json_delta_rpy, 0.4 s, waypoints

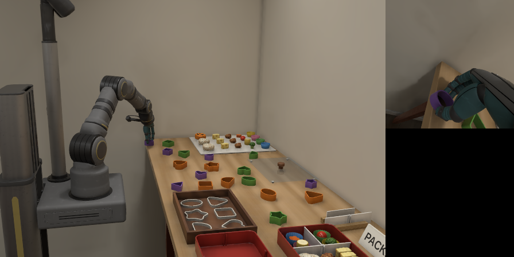R 320 521 24, 0 0 -100, 42 91 0, 26, tips 13 19 105, 18 58 105, 4 58 106. Base. Camera 128 -1362 547, 21 95 -24, 98 -21 1

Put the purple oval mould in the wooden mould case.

{"arm": {"position": {"x": 0.1, "y": -1.3, "z": 19.9}, "grip": 0.13, "thumb": {"thumb_x": 1.0, "thumb_y": 8.0, "thumb_z": -2.0}, "index": {"index_x": -0.9, "index_y": -4.8, "index_z": -0.9}, "middle": {"middle_x": 0.0, "middle_y": -3.0, "middle_z": -1.0}}, "base": {"forward": 0.0, "left": 0.2, "turn_left": 0.0}}
